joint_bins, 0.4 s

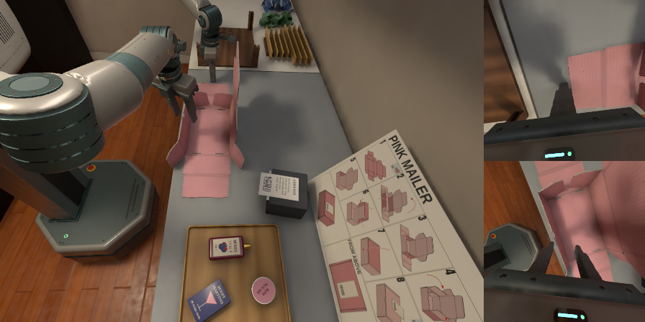R joints 92 26 -102 109 82 -70 24, 570 -37 116, 9 13 -99, 87 -49 2, 54. L joints 84 42 -106 87 85 -71 45, 654 302 14, 1 2 -100, -4 -100 -2, 0. Torso joints 724. Base. Camera 685 -613 660, 9 58 -81, 100 -6 6

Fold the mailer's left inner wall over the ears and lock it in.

119 127 123 126 122 137 71 87 128 127 128 127 129 127 127 0 128 128 128 128
